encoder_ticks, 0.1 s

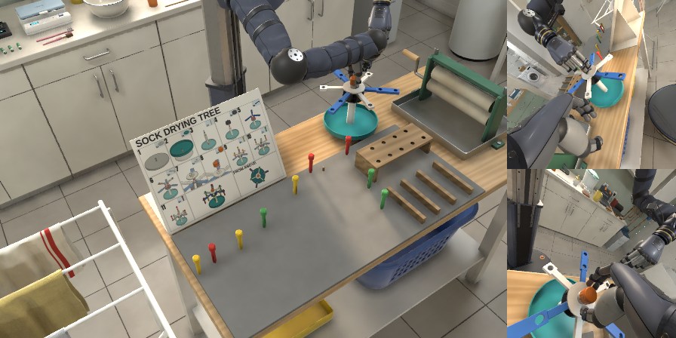R joints 61 38 -83 100 98 -63 -64, 407 -63 1062, 1 0 -100, -45 89 -1, 38, tips 14 20 124, 24 73 125, 6 74 125, -10 40 66, -21 39 59. L joints 21 49 -38 115 74 -66 -38, 404 158 1061, 0 0 -100, -20 98 0, 35, tips 15 -22 124, 23 -72 125, 6 -72 125, -10 -40 66, -21 -39 60. Torso joints 936. Base. Camera 685 -1386 1984, -32 63 -71, 91 41 -5
2738,2480,1100,3190,3161,1329,1320,38,14,20,124,24,73,125,6,74,125,-10,40,66,-21,39,59,2288,2611,1610,3360,2885,1293,1615,35,15,-22,124,23,-72,125,6,-72,125,-10,-40,66,-21,-39,60,936,0,0,2048

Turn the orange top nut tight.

2779,2386,1075,3081,3238,1151,1043,39,15,19,124,24,73,125,6,74,125,-10,40,66,-21,39,60,2287,2611,1610,3359,2886,1294,1614,35,14,-21,124,23,-72,125,6,-72,125,-10,-40,66,-21,-39,60,936,0,0,2048
